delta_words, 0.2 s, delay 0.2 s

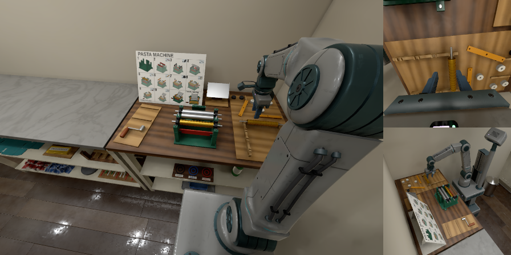R 309 417 460, 15 99 2, 12 -4 99, 44. Base. Camera 538, 0 75 66, 100 0 0

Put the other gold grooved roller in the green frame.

R right 56 down 34 away 12 tipnear 2 tipright 1 B500500500
